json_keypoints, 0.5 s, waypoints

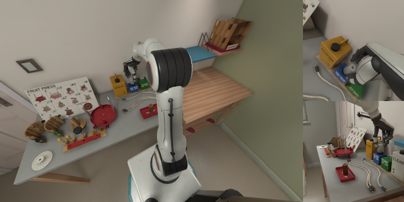R 705 -73 152, -1 0 -100, 97 22 -1, 56, tips 22 28 176, 33 105 178, 9 105 178, -14 57 93, -30 55 85. Camera 10 119 666, 57 -32 -76, -48 -88 0
{"arm": {"points": [705.4, -72.4, 272.1, 667.7, -81.2, 152.4, 741.6, -64.3, 151.9], "thumb": [21.5, 28.0, 176.4], "index": [33.3, 105.0, 178.0], "middle": [8.8, 105.2, 178.0], "ring": [-13.7, 57.5, 93.4], "little": [-30.4, 55.3, 84.6]}}

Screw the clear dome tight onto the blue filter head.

{"arm": {"points": [706.1, -73.2, 272.9, 680.7, -94.8, 152.9, 730.4, -50.6, 152.9], "thumb": [21.5, 32.0, 176.4], "index": [33.3, 100.1, 178.0], "middle": [8.8, 100.2, 178.0], "ring": [-13.7, 57.5, 93.5], "little": [-30.1, 55.5, 84.7]}}
